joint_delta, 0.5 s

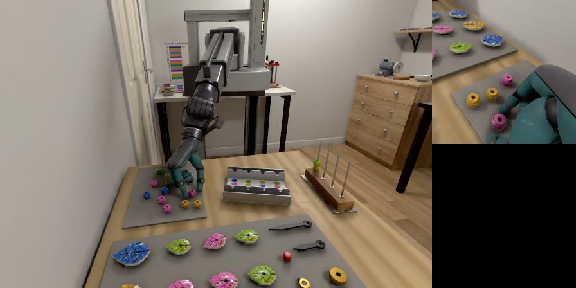R joints 8 72 110 -16 -30 60, 750 -94 22, 31 28 -91, 66 -75 -1, 12, tips 15 26 122, 15 70 123, 6 36 87, -9 31 78, -18 32 70. Torso joints 683. Camera 1247 -14 372, -92 -3 -40, -2 100 -2

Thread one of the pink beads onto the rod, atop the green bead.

R500500500500500500489t500508500i500494500m500499499r500500500l500500500
